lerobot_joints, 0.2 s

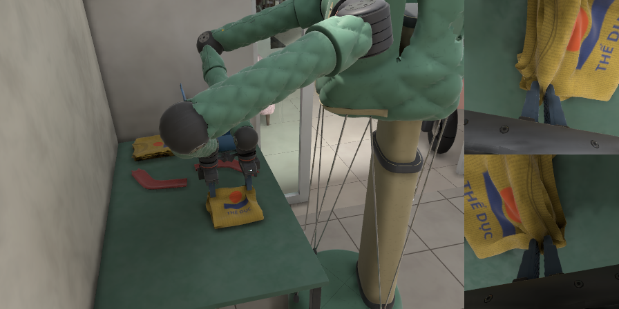R joints 75 11 -125 115 57 -64 100, 425 94 72, 0 0 -100, 29 -96 0, 8. L joints 77 38 -123 113 60 -59 -76, 560 137 68, 0 0 -100, -29 96 0, 8. Torso joints 911. Base. Camera 303 1301 923, 12 -86 -50, -99 -10 -7
{"right_j1.pos": 74.8, "right_j2.pos": 11.0, "right_j3.pos": -125.3, "right_j4.pos": 114.9, "right_j5.pos": 56.8, "right_j6.pos": -64.5, "right_j7.pos": 99.6, "right_grip.pos": 8, "left_j1.pos": 76.6, "left_j2.pos": 37.8, "left_j3.pos": -122.9, "left_j4.pos": 113.4, "left_j5.pos": 59.7, "left_j6.pos": -58.6, "left_j7.pos": -75.8, "left_grip.pos": 8, "t1.pos": 911.4, "forward.pos": 0.0, "left.pos": 0.0, "turn_left.pos": 0.0}

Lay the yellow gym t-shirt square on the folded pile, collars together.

{"right_j1.pos": 75.0, "right_j2.pos": 11.0, "right_j3.pos": -125.1, "right_j4.pos": 115.2, "right_j5.pos": 57.1, "right_j6.pos": -64.8, "right_j7.pos": 99.6, "right_grip.pos": 4, "left_j1.pos": 77.1, "left_j2.pos": 38.1, "left_j3.pos": -122.7, "left_j4.pos": 114.0, "left_j5.pos": 60.0, "left_j6.pos": -58.9, "left_j7.pos": -76.0, "left_grip.pos": 4, "t1.pos": 911.5, "forward.pos": 0.2, "left.pos": -0.2, "turn_left.pos": 0.0}
